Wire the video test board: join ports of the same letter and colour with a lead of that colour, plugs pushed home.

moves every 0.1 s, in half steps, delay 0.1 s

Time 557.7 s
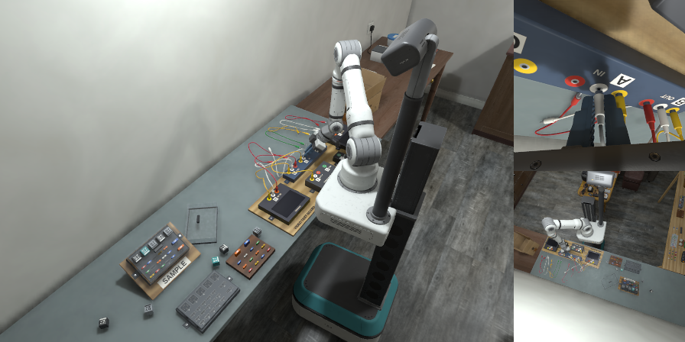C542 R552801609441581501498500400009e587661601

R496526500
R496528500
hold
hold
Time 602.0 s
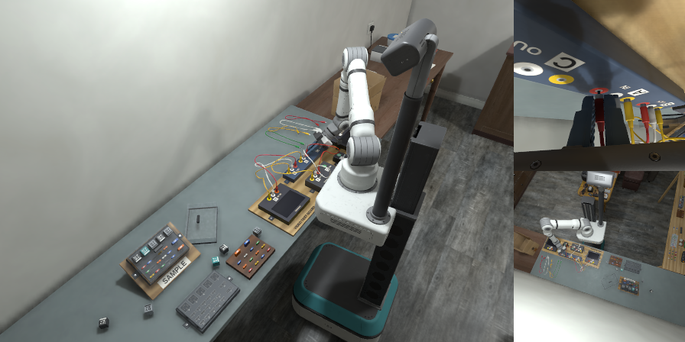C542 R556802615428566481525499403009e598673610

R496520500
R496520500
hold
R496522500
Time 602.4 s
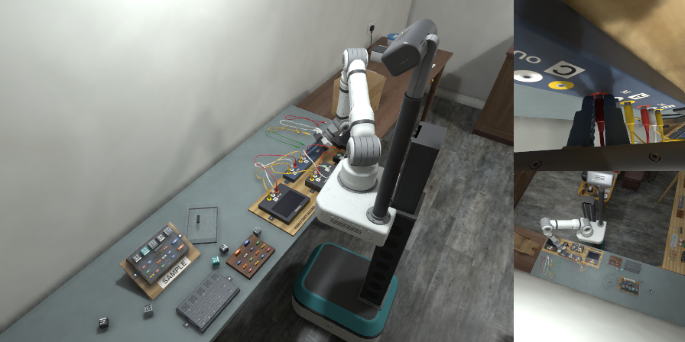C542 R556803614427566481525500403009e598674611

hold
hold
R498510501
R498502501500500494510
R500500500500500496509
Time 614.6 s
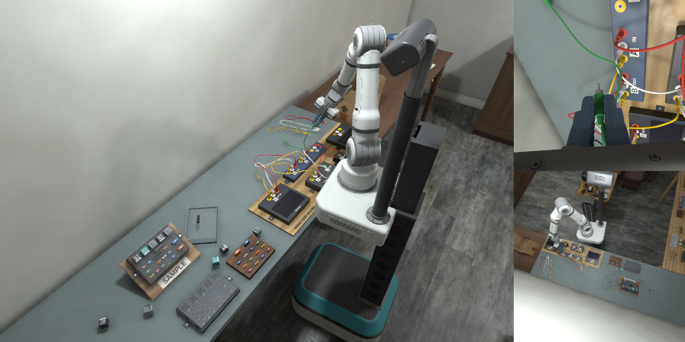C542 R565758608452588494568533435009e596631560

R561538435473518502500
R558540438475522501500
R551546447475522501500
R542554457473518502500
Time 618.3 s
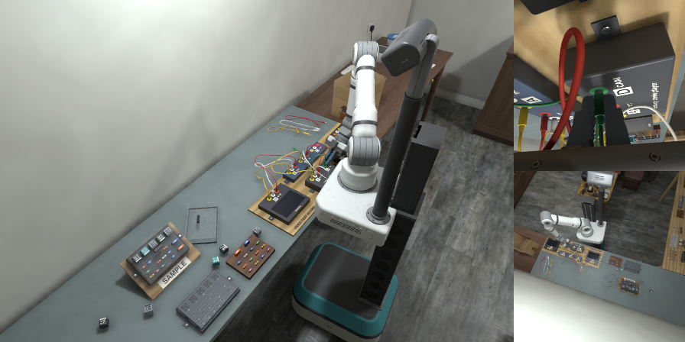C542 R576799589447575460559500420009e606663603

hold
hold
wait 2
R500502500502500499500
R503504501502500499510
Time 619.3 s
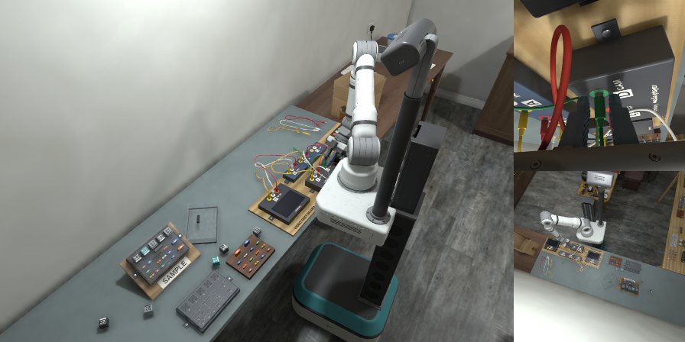C542 R576800589448576461560499420018e605663603

R503492503
R510484509
R519468516503498501500
R524452523
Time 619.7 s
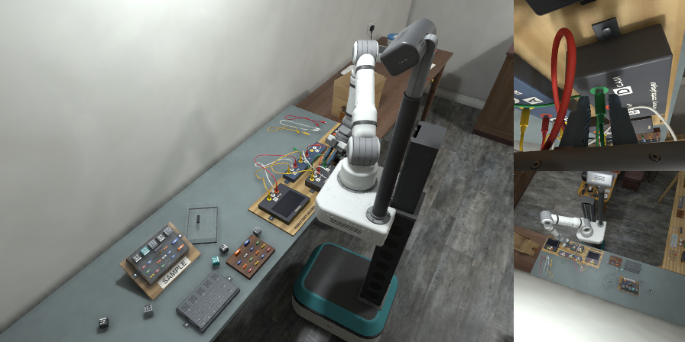C542 R577797591448576461560500420018e606659600

R517438528508496499500
R504430528514494497500
R489424528522490496500
R481422529526490497520
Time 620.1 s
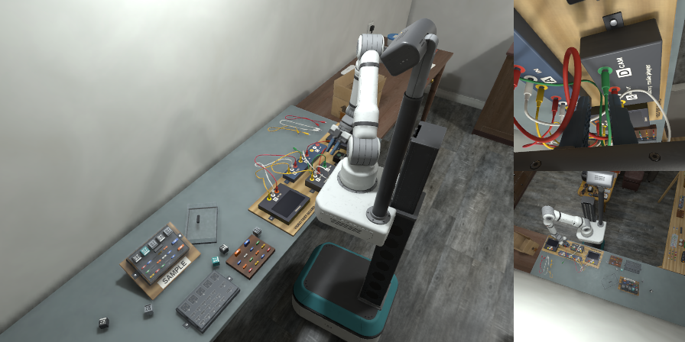C542 R580783597451580466563505422018e604646586

R477426525530490495500
R479432523532490494500
R481442522533490496500
R479452525532490494500
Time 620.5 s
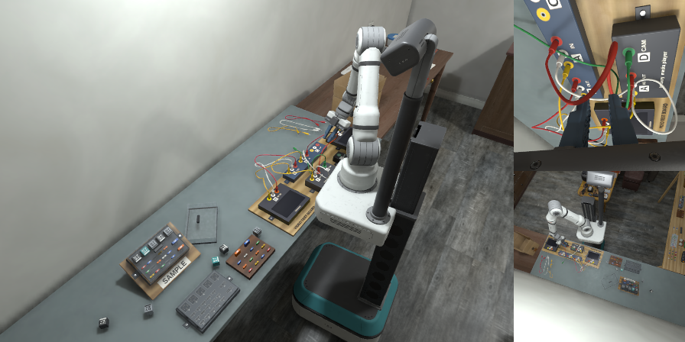C542 R575767602456588482569520431018e598633566

R473466531532488494500
R465478539531486493500
R460490547531484493500
R454496554531482493500
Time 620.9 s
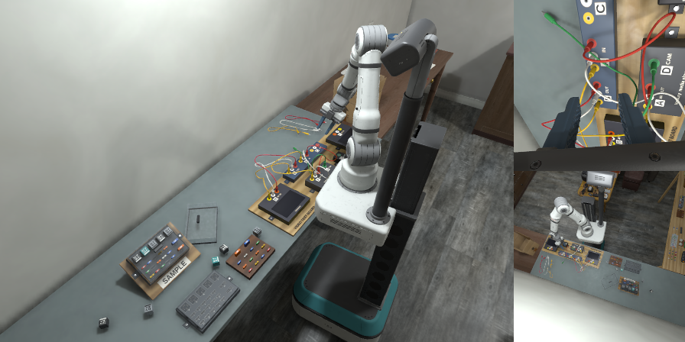C542 R570761608461592497576530442038e595630558

R451500557531482491500
R449500557531482491500
R450508555528482490500
R453522552526484488500
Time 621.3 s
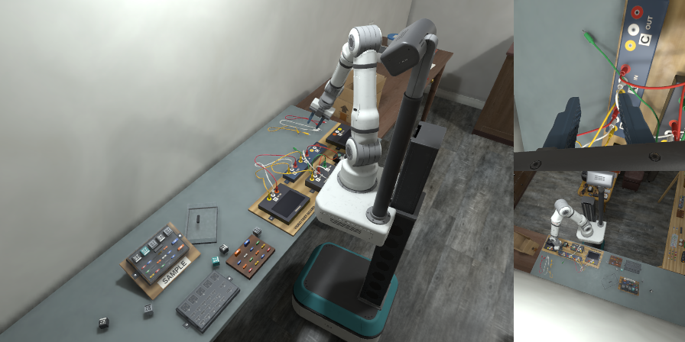C542 R558761621467593516586536463038e588631560

R462544546522486485500
R469566537516488481500
R475580531513488478500
R477586525512486476500
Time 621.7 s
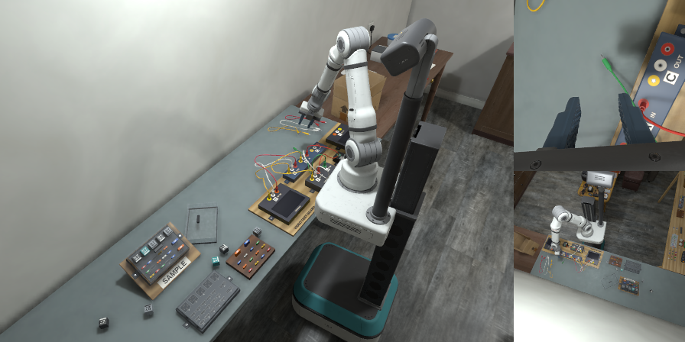C542 R550772631477594526593529477038e578639573

R481584522512486476500
R482578520511488477500
R484568519511490479500
R485560518510490481500
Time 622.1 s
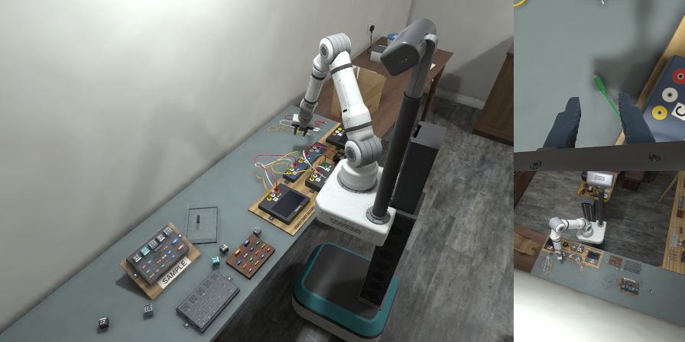C542 R546790636491594532598514489038e566651585

R487554516508490482500
R489548515509492484500
R491536510507494489500
R493520505504496492500
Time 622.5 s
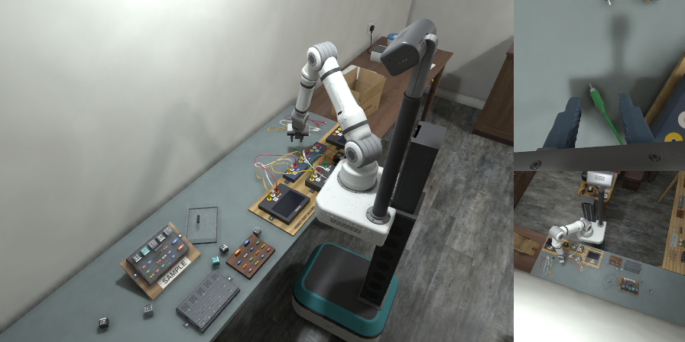C542 R543802639501592538600501496038e557660591

R499508503
hold
hold
hold
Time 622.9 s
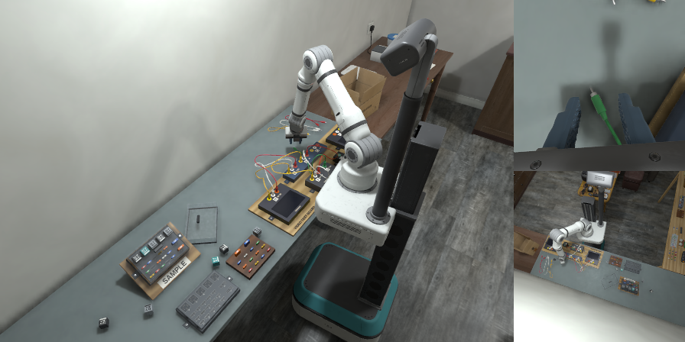C542 R543803640502592539600499497038e556662591

R499508498503500501488
R499520498
R497530499503498503500
R496534500505498502500
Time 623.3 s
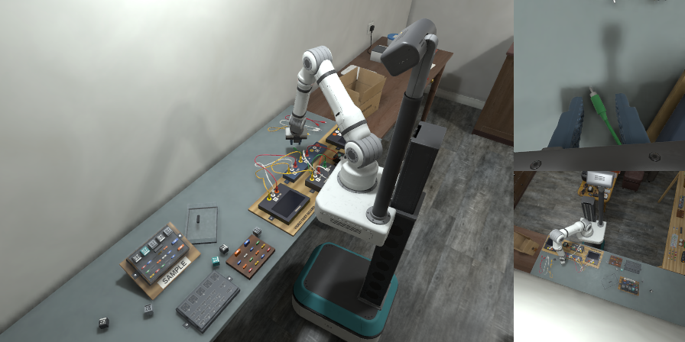C542 R543806639502592540600499497026e555665593

R499534498
R499528498
R500518500
R500512500
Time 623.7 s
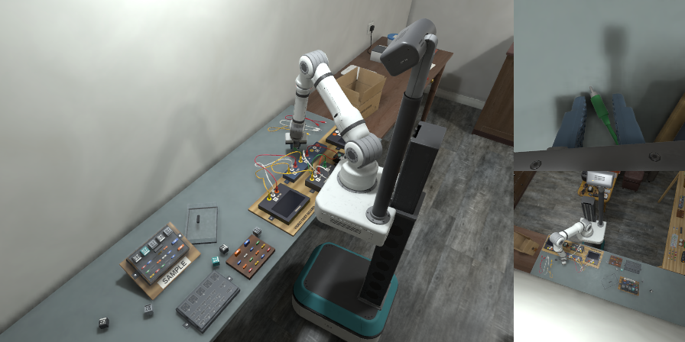C542 R542813639501591542600500497026e553670596

R500506500
hold
hold
R500500500500500500474
hold
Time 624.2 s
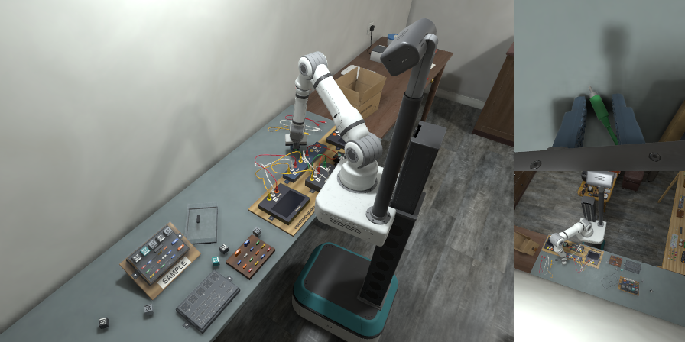C542 R542814639501591542600500498026e552671596

hold
hold
hold
hold
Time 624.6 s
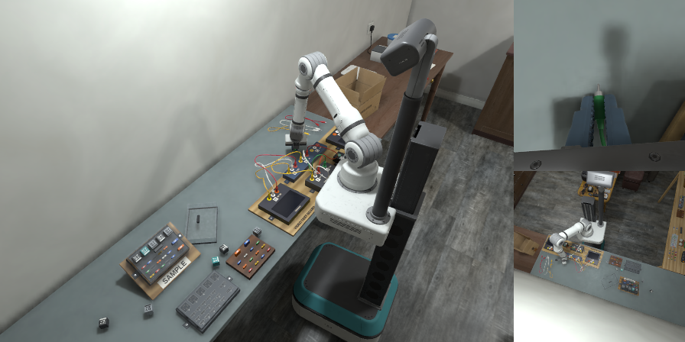C542 R542814639501591542600500498009e552671596

hold
hold
R502490499
R502476499
R504454499499502503500
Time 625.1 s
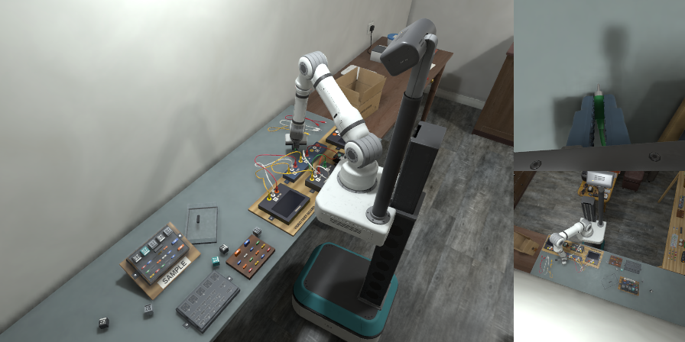C542 R542812639501591542600500498009e553669595

R506434500498504507500
R510418503496506512500
R514408503493508515500
R513402506494508517500
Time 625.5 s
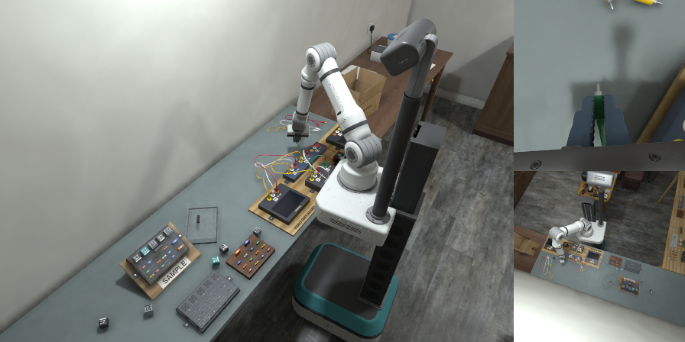C542 R544795640495592540599508493009e562655587

R513402506496506518500
R513410506496506518500
R510418505498506518500
R517420504497506516500
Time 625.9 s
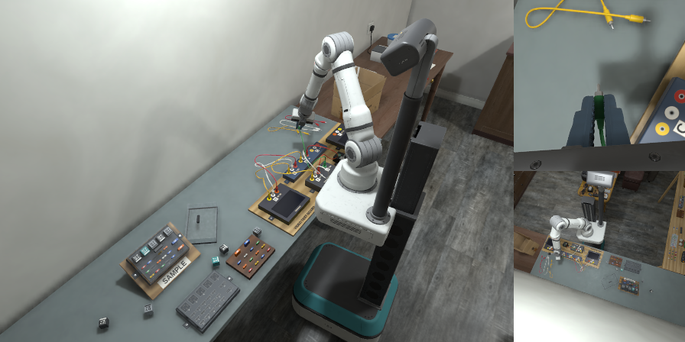C542 R547775641484591538597522488009e574641576

R527422505495508515500
R546432504490512514500
R568452505487516511500
R582466503487518511500
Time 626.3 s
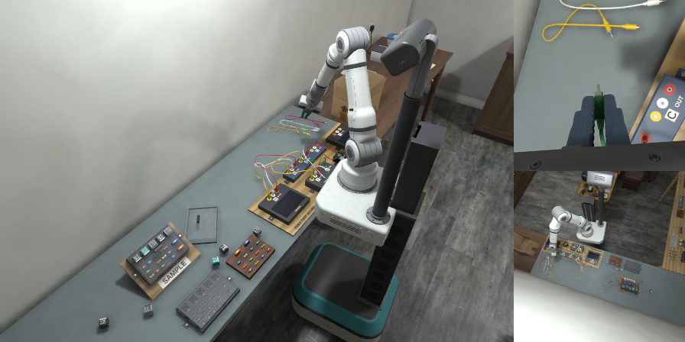C542 R557761641478591534593531479009e585634567

R591472503487520511500
R594474501485522510500
R596476500485522510500
R596478500485522510500
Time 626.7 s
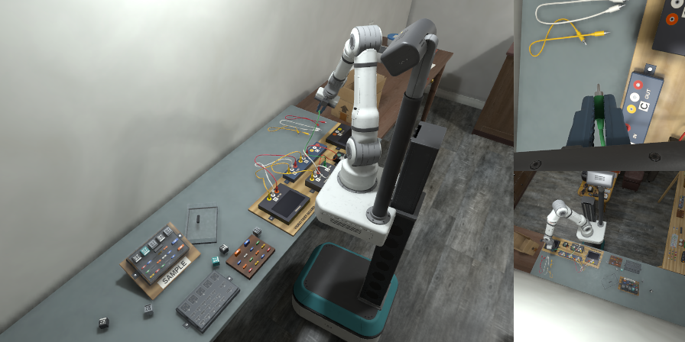C542 R577755642474592528585535461009e595632563

R596478499485520510500
R592482489485520510500
R587492476480520510500
R581500459476520511500
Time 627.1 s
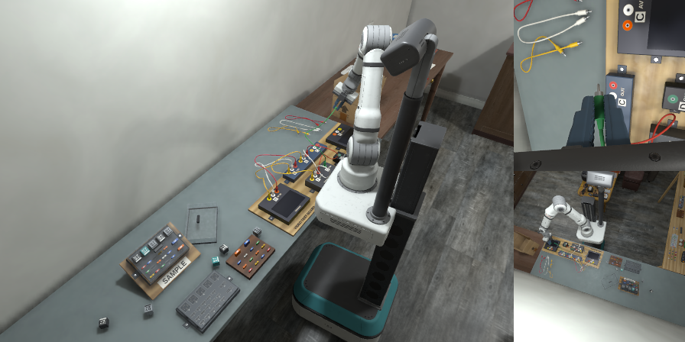C542 R597751639470593521575536444009e603632562

R576508446474520512500
R571512437473520512500
R567512434471520513500
R566512437471520513500
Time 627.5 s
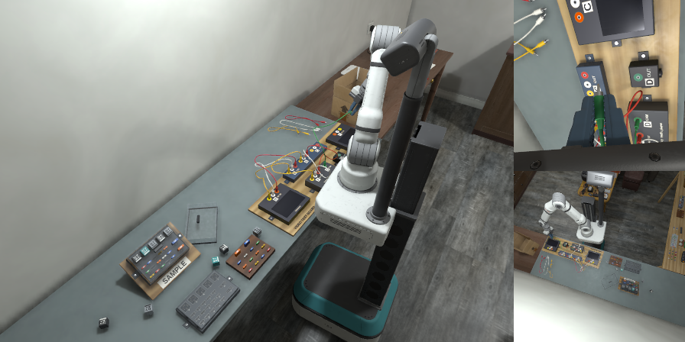C542 R613753626463593507561530427009e611632562

R566514437473522514500
R567514434475522514500
R567512434476522515500
R564514438478524515500
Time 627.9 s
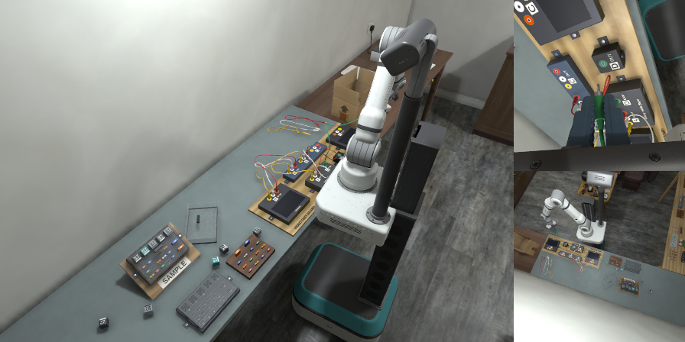C542 R628756612453588497545521413009e622635562

R557516442481524511500
R536520453485516510500
R503524469488504509500
R467532493489492506500
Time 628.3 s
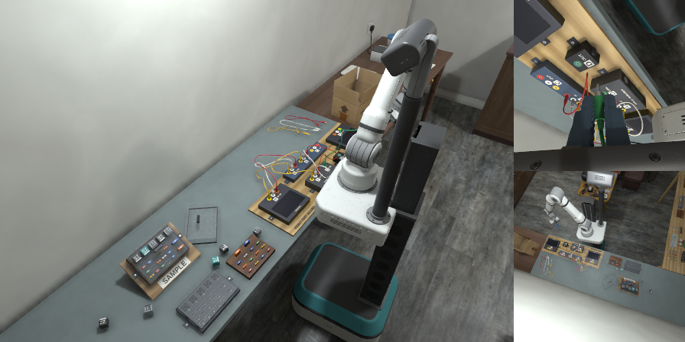C542 R635761602445583493533514406009e630638563

R434538512489480506500
R418542520489474506500
R412544522489470506500
R414542521491470505500
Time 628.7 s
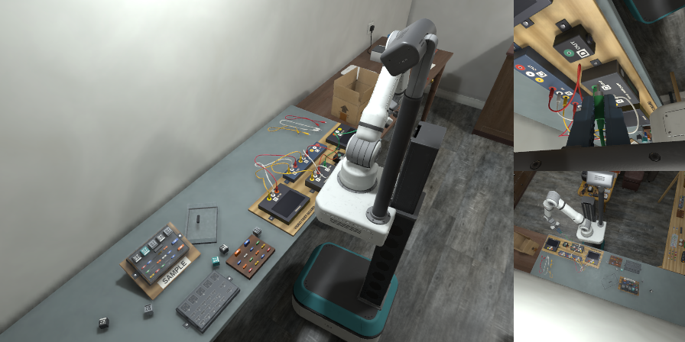C542 R619770605445580476549508413009e627644577

R415542523493470505500
R420542521493474505500
R428544518493476505500
R447548513493482505500
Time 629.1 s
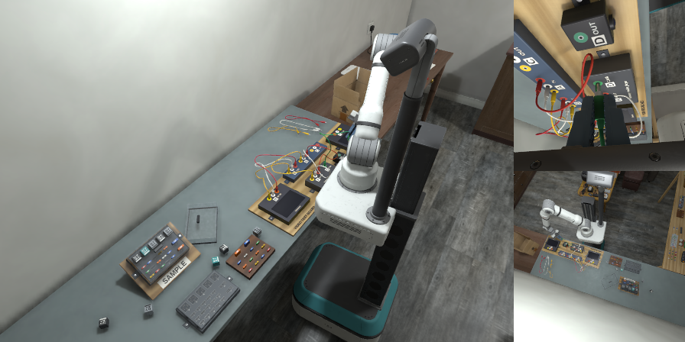C542 R602779610449576460566505425009e618653591

R467552508493488503500
R484556504493494503500
R494554500493498503500
R499546498493502503500
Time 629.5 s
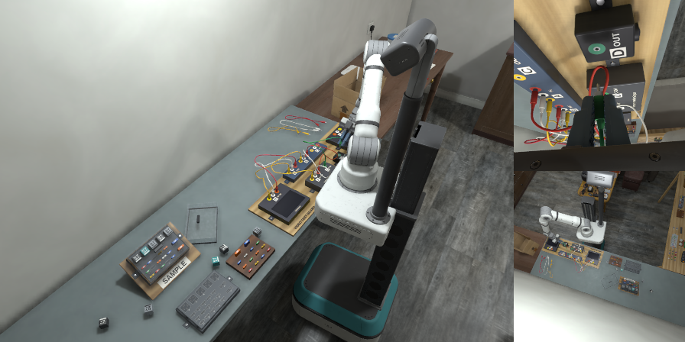C542 R597791611450572453570502429009e617664602

R502530499494502500500
R500516500
R500506500
hold
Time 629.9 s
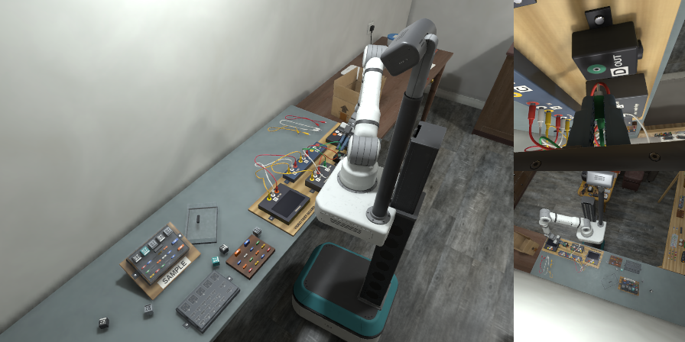C542 R597795611449571451569500428009e617669605

hold
hold
R501502502
R501506502
R501510502
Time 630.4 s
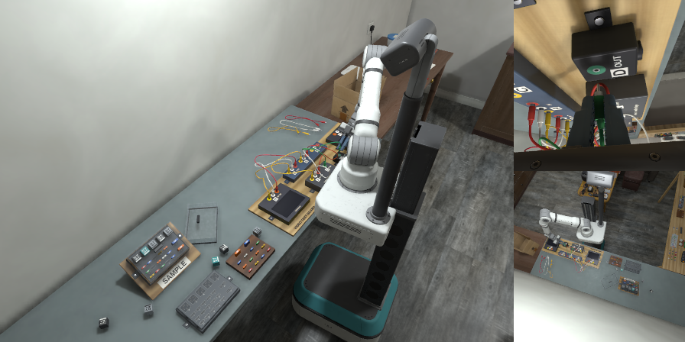C542 R597796611449571451569500428009e618669605

R501510502
R501508502
R501508502
R500510500
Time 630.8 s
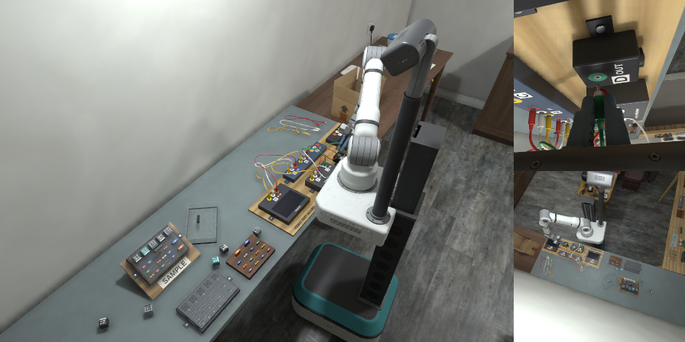C542 R597798611449571451569500428009e618671606

R500512500
R500512500
R500510500
R500512500
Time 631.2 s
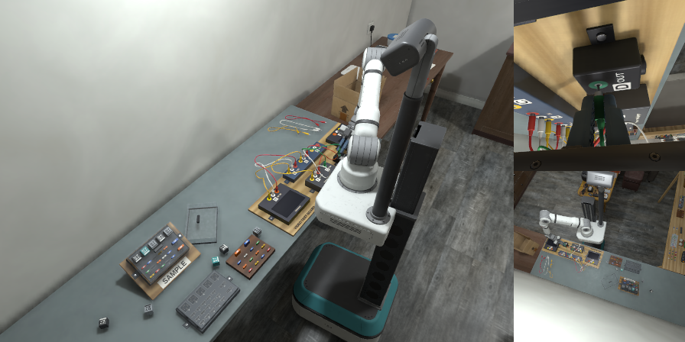C542 R597800611449571451569500428009e618672607

R500516500
R500516500
R500520500
R501500502500500500500
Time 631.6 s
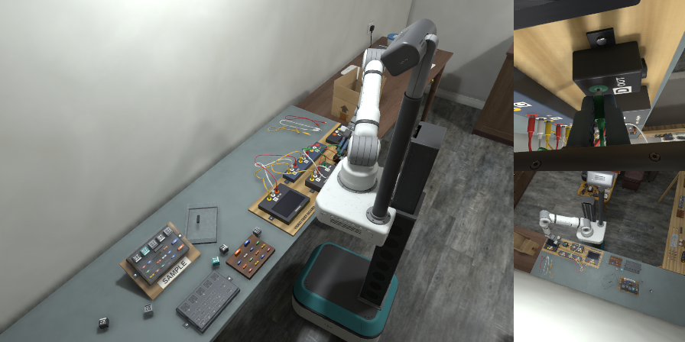C542 R597801611448570450569500428009e619674608

R501496502502500499500
hold
hold
hold
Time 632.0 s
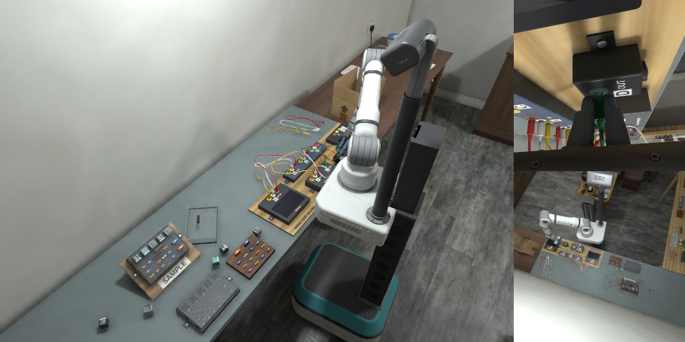C542 R597802611449570451569500428009e618674608

hold
R501504502500500500500
R501512502
hold
hold
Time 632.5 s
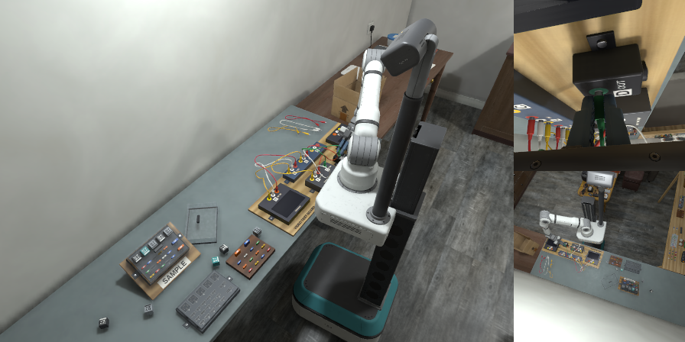C542 R597802611448569450569500428009e619675608

R500512500
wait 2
R501504502
R503498501503500497510
R503496501503500497509
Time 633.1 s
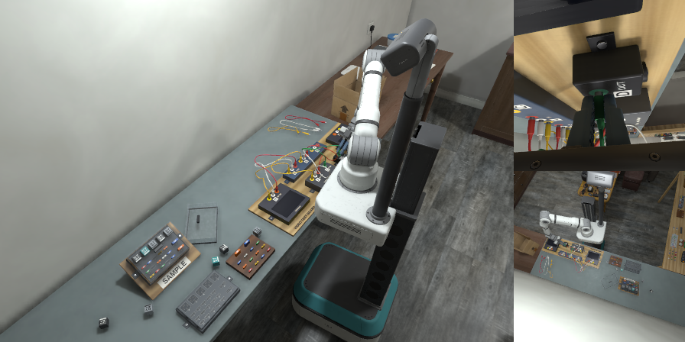C542 R597802611448570450569500428009e619674608

hold
R503498501
R501500502
R504494505
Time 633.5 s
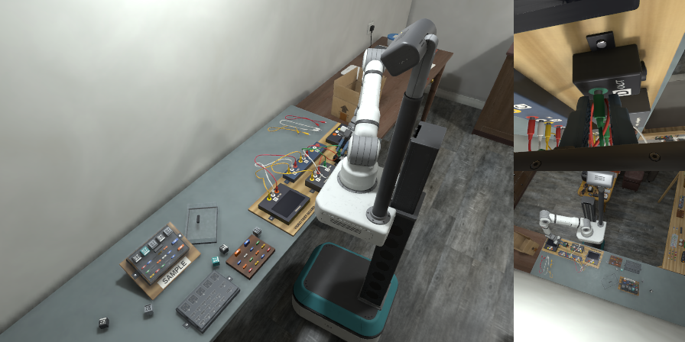C542 R598801611449571451569501428018e619674608

R511484511
R520470520
R525460527502502499500
R521456526509508497500
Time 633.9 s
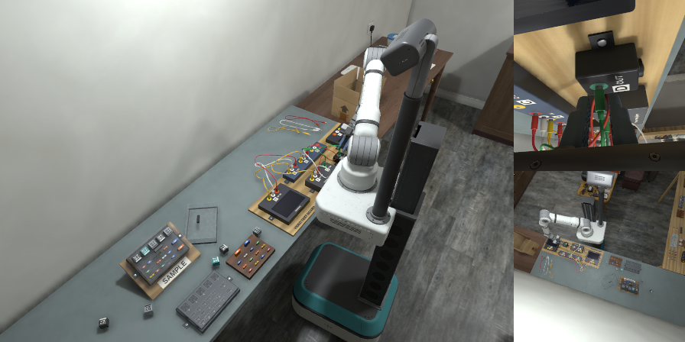C542 R601797615449571452569501428018e620670605

R511456524516512496500
R501456519521518494500
R494460517525522493509
R491460516528522490500
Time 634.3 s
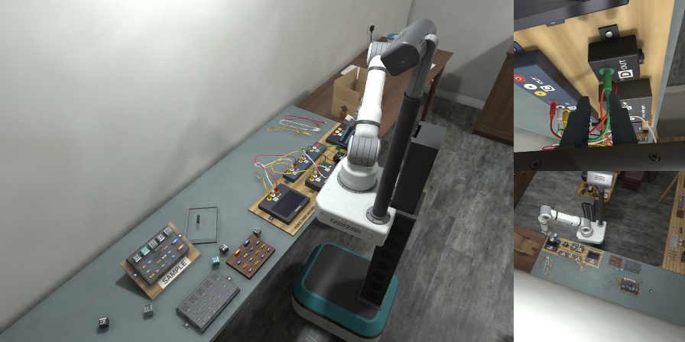C542 R603787620447578467561508421018e619658596

R491460516527522488500
R490460514527522488500
R489460515529520485500
R489458517528518483500
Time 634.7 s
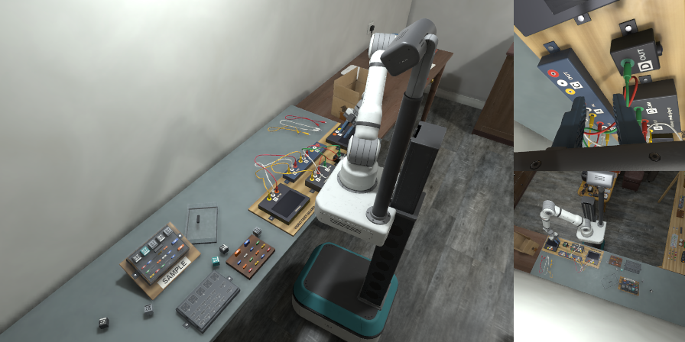C542 R601779623451587493549520415027e614645583

R489456517528516483500
R487460522527516481500
R483466528526516479500
R473476538528514477500
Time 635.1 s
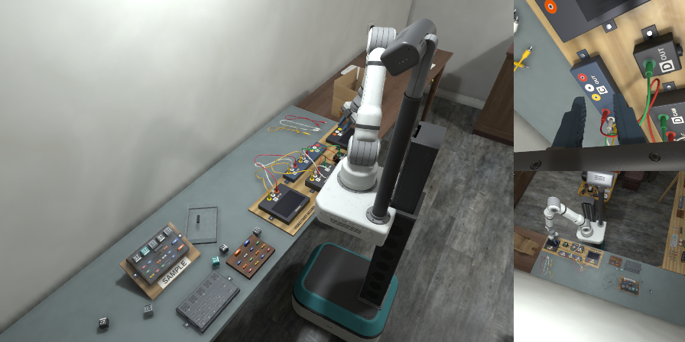C542 R598770627465592517542532415027e606636570

R468486546527512475500
R464492552524510474500
R461496555522510473500
R459498556519512471500
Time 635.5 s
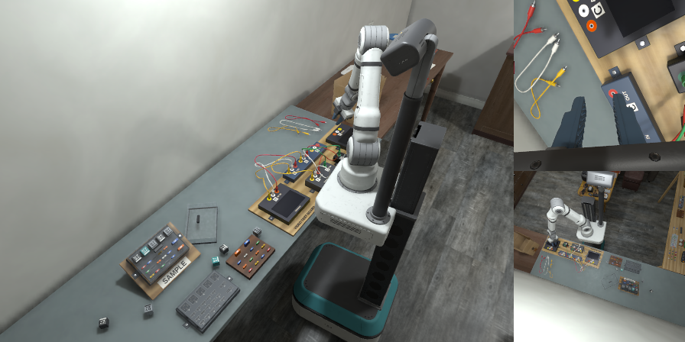C542 R591767637485592537541540418027e597634568

R457498557517514470500
R458496558516516468500
R458494558514518469500
R459496556512520470500
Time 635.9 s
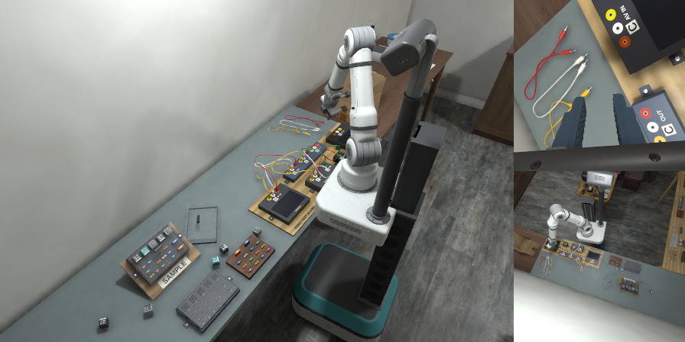C542 R582767650510587548541540418027e584638574

R460498553511522472500
R462502548507524474500
R467510542504526475500
R474522533500526477500
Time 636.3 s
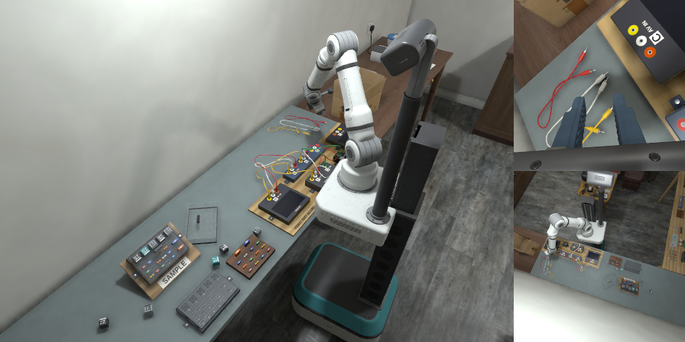C542 R573767661536579549535537414027e571647582

R481534524496528478500
R487544518492530479500
R490548512490532480500
R490548512489532483500
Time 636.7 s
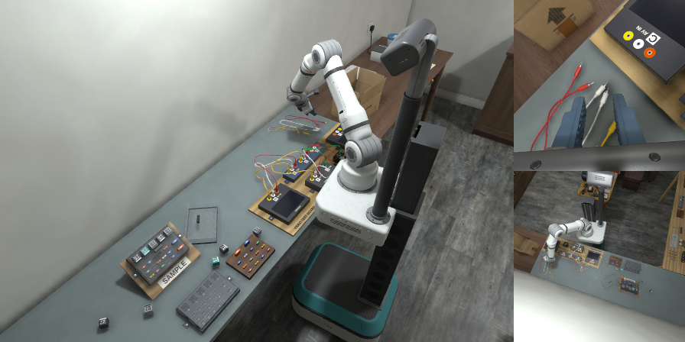C542 R569775666558574535521529406027e560662594

R492548512491532486500
R492548512489532489500
R491548510488534492500
R489548511488534496500
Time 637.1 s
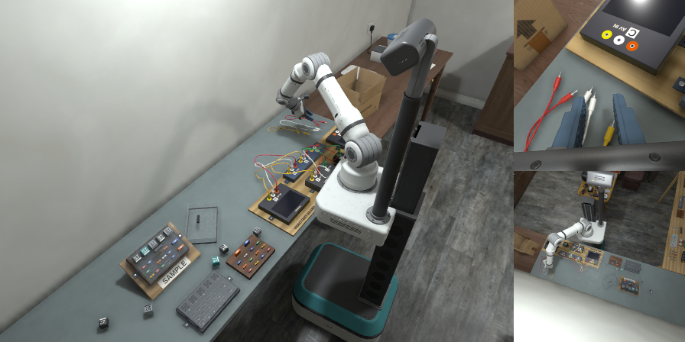C542 R567785668571569513499519402027e555681604

R489548511487534499500
R492546512485534501500
R492546512486534503500
R492542512489532506500
